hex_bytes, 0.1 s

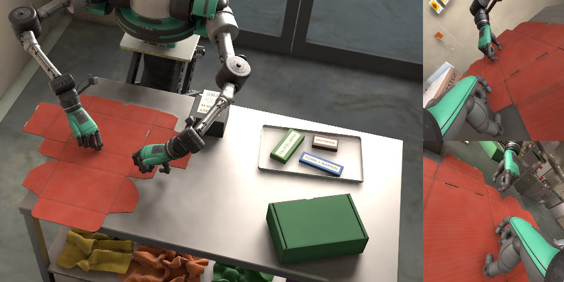R -319 1472 1341, 1 100 -1, 66 -1 -75, 33, tips 16 14 109, 15 79 110, 6 44 75, -10 40 66, -21 39 59. L -116 1455 1226, -13 99 2, 98 13 -17, 34, tips 15 -13 109, 15 -80 111, 6 -43 74, -10 -40 66, -21 -39 60. Base. Camera 1474, 4 73 68, 100 -5 0

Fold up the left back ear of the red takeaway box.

800800800800800800A628008008008008008008008008008008008008008008007F9803849800800800A57800800800800800800800800800800800800800800800800800800
